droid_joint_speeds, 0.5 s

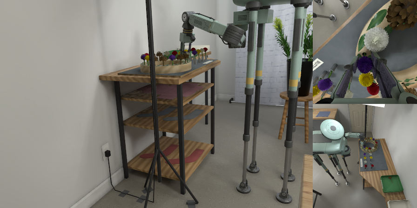R joints -107 95 64 131 -112 -95 7, 513 192 943, 18 -11 -98, 57 82 1, 33. Torso joints 606. Base. Camera -249 1802 1130, 51 -81 -28, -85 -52 -6

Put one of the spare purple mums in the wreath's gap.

[0.00, 0.00, 0.00, 0.00, 0.00, 0.00, 0.00, 0.53, 0.000, 0.000, 0.000, 0.000]
